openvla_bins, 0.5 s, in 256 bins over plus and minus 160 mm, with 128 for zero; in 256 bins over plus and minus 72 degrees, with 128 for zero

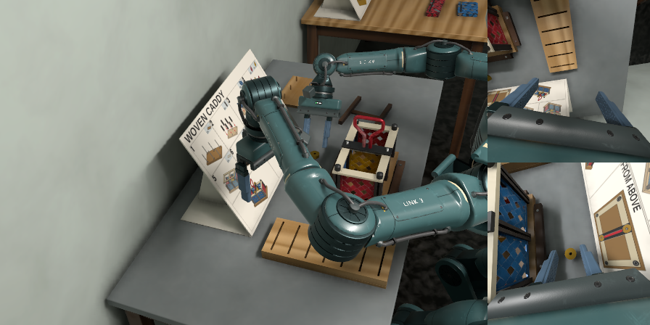R 195 -56 1467, -10 99 13, -95 -14 28, 42. L 47 36 1115, 8 77 63, -69 50 -52, 110. Base. Camera 954, -8 -77 -63

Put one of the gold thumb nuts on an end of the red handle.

129 141 137 127 116 118 97 128 128 128 128 128 128 255 128 128 128
